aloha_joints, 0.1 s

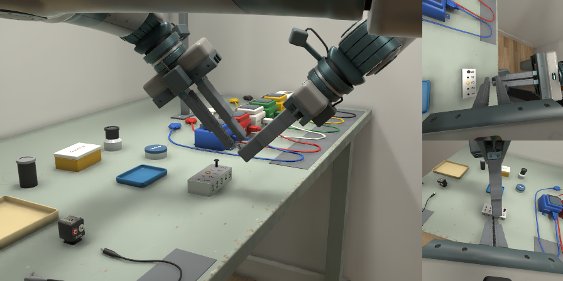R joints 93 7 -109 115 37 -59 85, 561 181 795, 50 50 -71, 70 -71 0, 4. L joints 92 48 -102 90 130 -72 -9, 586 197 818, -27 -56 -79, -57 -57 59, 17. Torso joints 562. Camera -101 579 1041, 86 -42 -28, -44 -90 0
[1.613, 0.835, -1.779, 1.569, 2.267, -1.256, -0.164, 0.13, 1.615, 0.125, -1.895, 2.012, 0.641, -1.034, 1.476, 0.03, 0.562]

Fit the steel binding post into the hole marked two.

[1.607, 0.835, -1.780, 1.578, 2.263, -1.246, -0.160, 0.13, 1.615, 0.125, -1.895, 2.012, 0.641, -1.034, 1.476, 0.00, 0.562]
